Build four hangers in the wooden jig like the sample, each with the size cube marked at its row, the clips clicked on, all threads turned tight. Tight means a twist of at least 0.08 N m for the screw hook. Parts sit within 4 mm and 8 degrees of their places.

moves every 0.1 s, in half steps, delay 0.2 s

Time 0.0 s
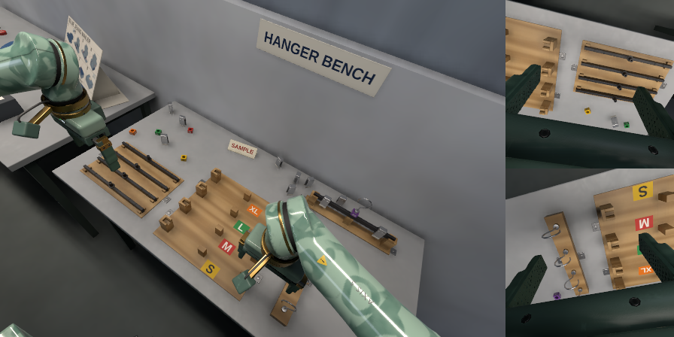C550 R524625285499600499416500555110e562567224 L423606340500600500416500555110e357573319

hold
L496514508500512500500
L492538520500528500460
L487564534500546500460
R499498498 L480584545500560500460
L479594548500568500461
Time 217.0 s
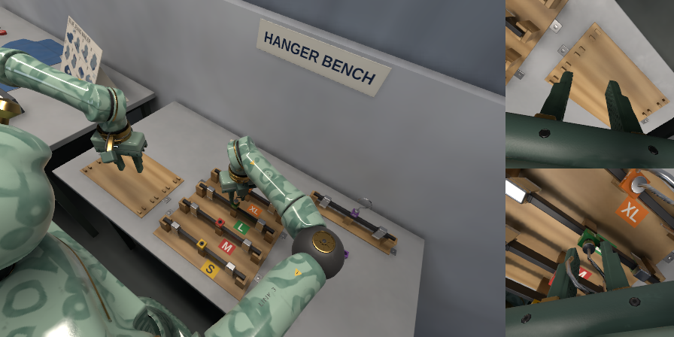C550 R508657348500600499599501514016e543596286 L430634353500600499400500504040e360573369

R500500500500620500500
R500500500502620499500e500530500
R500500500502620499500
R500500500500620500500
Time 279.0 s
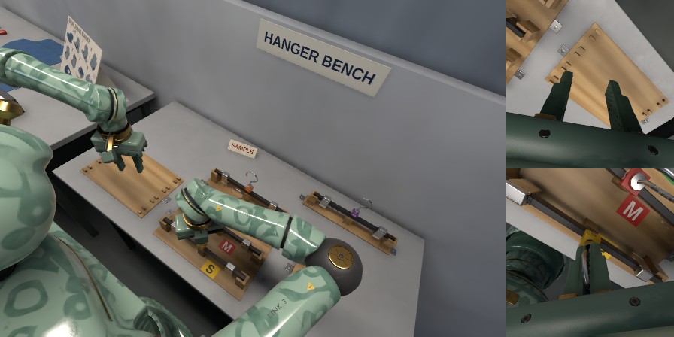C550 R485657313500600500600500503003e548595279 L430634353500600499400500504040e360573369

R499500498500620500500
R499500498500620500500e499544498
R497500499500620500500
R497500499500618500500
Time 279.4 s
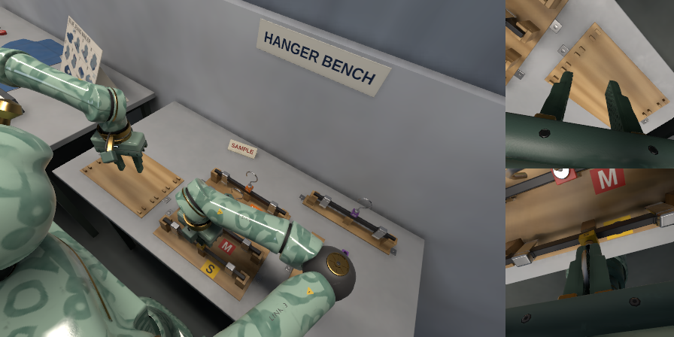C550 R485657313500600500565500424003e549604279 L430634353500600499400500504040e359573369

R498500501500602500540
R500500500498520501540
R499498498498430501540
R499498498500388500514
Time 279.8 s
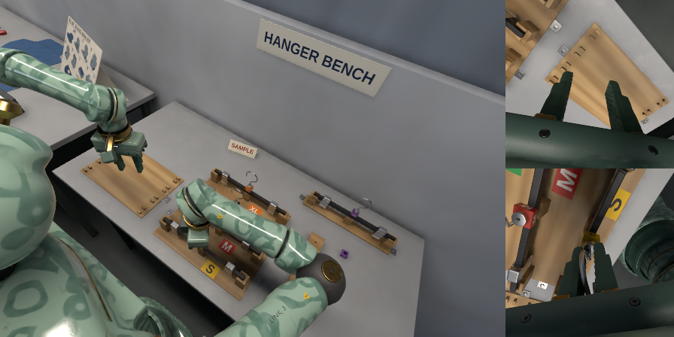C550 R485658313499600499512500401042e548609279 L430634353500600499400500504040e359573369

R499498498500382500500
R500498500500380500500
R502500499500380500500
R500500500502380499500
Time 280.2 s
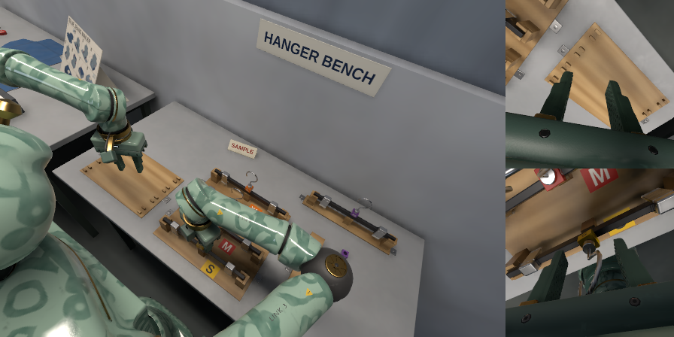C550 R485657313500600499583500444056e549601279 L430634353500600499400500504040e360573369

R499498498502382499500
R499498498500382500500
R500498500498380501500
R500498500500380500500
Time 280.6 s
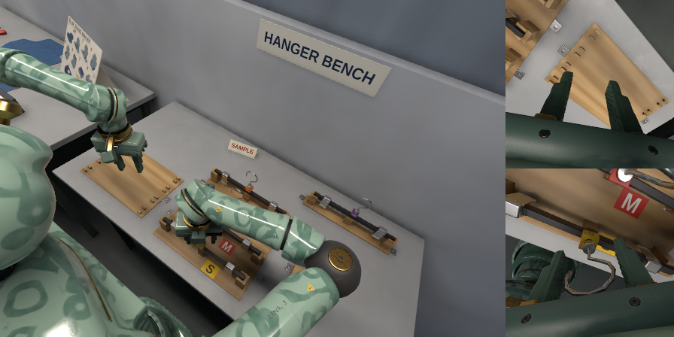C550 R485657313500600500596500530056e548593280 L430634353500600499400500504040e360573369

R500500500500390500500
R499500498500430500500
hold
hold
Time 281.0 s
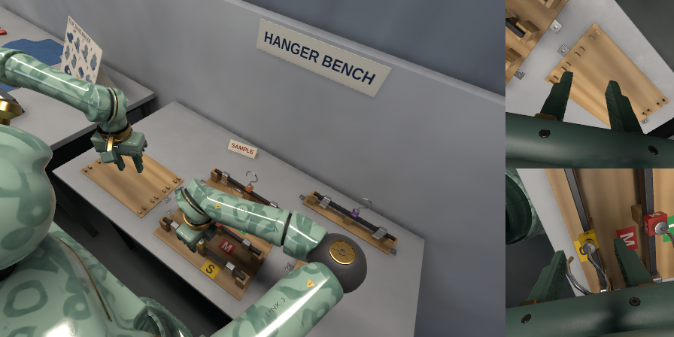C550 R485657313500600500550501587056e547588280 L430634353500600499400500504040e360573369

hold
R500498500500550500460
R500498500500600500460
R500500500500618500460
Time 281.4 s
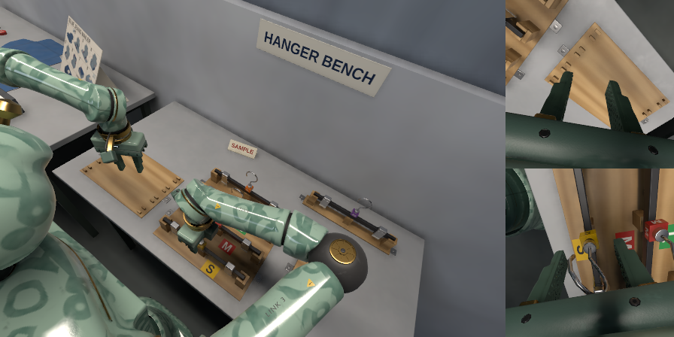C550 R485657313500600500561501580051e548589280 L430634353500600499400500504040e360573369

R499502498500618500480
R499500498500620500500
R499500498500620500500
R500500500500620500500
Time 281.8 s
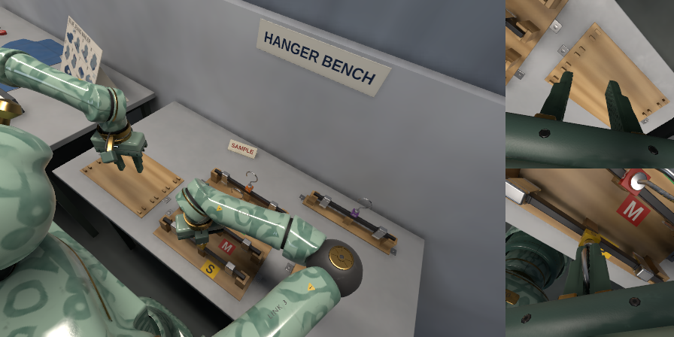C550 R485657313499600499600501503003e549596279 L430634353500600499400500504040e359573369

R500500500500620500500
R497500499500618500500
R497500499500618500500
R500502500500620500500
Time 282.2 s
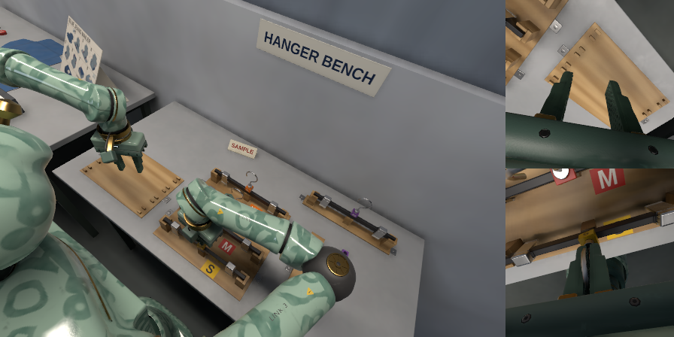C550 R485657313499600499565500424003e549603279 L430634353500600499400500504040e359573369

R500502500500604500540
R499500498500520500540
R499500498500430500538e501484502
R500498500500388500500
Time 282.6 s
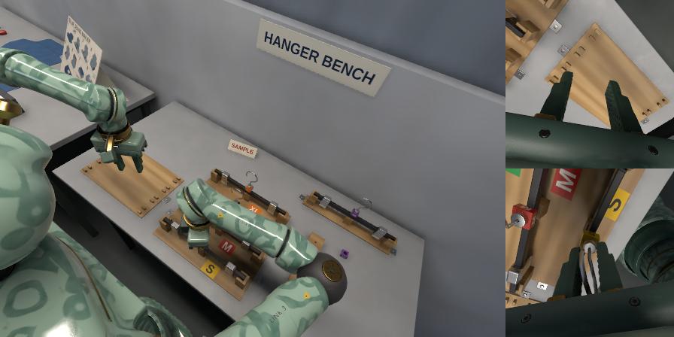C550 R485658313499600499511499401043e548608279 L430635353500600499400500504040e359573369

R500498500500380500500
R500498500500380500500
R499498498500380500500
R499498498500380500500
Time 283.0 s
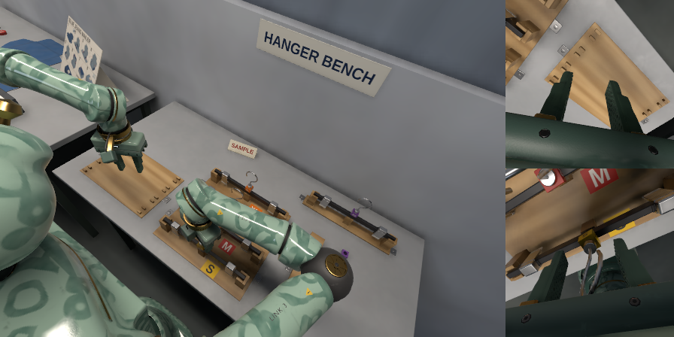C550 R485658313500600499583500444056e549601279 L430634353500600499400500504040e360573369

R500498500500382500500
R500500500500382500500
R499500498500380500500
R499498498500380500500
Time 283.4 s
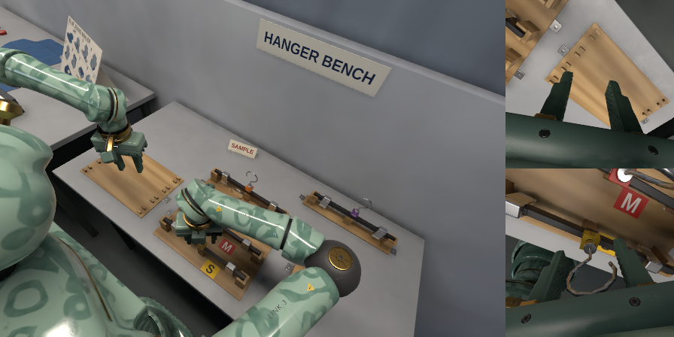C550 R485658313500600499596500530056e548593280 L430634353500600499400500504040e360573369

R500498500500398500460
R500500500500480500460
R499500498501570502460
R499500498501612502477
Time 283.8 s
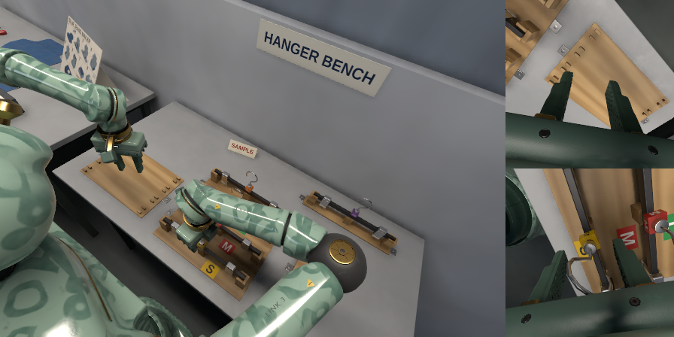C550 R485658313500600500563500578023e547589280 L430634353500600499400500504040e360573369

R500500500500620500500
R500500500500620500500
R499500498500620500500
R499500498500620500500
